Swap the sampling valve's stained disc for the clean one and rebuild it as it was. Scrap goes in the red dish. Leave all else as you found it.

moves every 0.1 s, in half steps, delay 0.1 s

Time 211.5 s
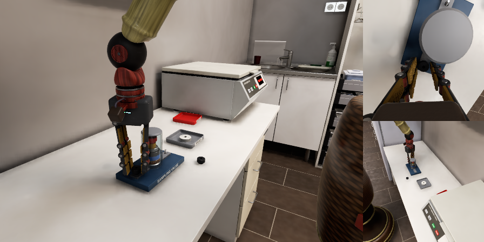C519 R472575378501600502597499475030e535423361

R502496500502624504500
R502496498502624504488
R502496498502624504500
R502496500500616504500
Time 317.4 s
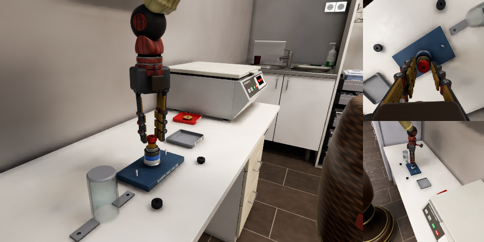C519 R481560393500600499420500440033e546411368

hold
R502496500
hold
hold
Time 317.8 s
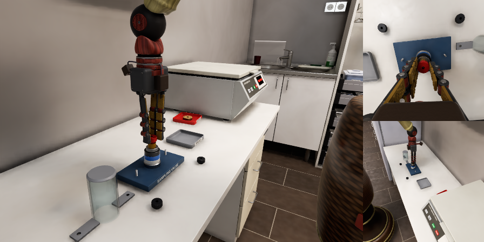C519 R481560393500600500444500417026e546412368

R502496500500500500493
R502496500502500500504
hold
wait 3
R502496500500542502500
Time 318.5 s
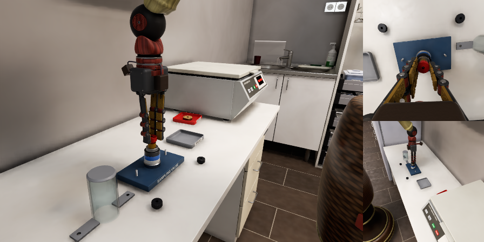C519 R481560393501600500443500418026e546412368

R502496500500584502500
R502496500500604500500
R502496500500606500500
R504496500500608500500
